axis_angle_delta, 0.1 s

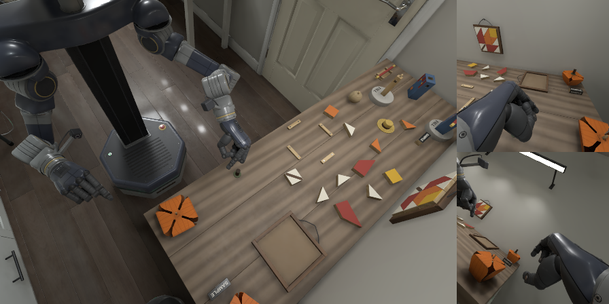R 519 -187 165, 74 30 -60, 56 22 80, 22, tips 15 21 125, 15 73 126, 6 44 74, -10 40 66, -21 39 59. L 630 143 154, 35 -55 -75, -88 -47 -7, 0, tips 21 -44 80, 17 -48 125, 6 -43 75, -10 -40 66, -22 -38 60. Base. Camera 839 -81 802, -33 34 -88, 59 80 8

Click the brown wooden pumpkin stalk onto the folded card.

right position: 0.1 0.0 0.0; rotation: -0.35 0.77 -0.54 0.1; gripper: 2.2; thumb: 0.0 0.0 0.0; index: 0.0 0.0 0.0; middle: 0.0 0.0 0.0; little: 0.0 0.0 0.0
left position: -2.3 4.5 -0.7; rotation: -0.17 0.57 0.80 3.1; thumb: 0.1 0.0 0.0; index: 0.0 -0.1 0.0; middle: 0.0 0.0 0.0; ring: 0.0 0.0 0.0; little: 0.0 0.0 0.0
base: 0.0 0.0 0.0
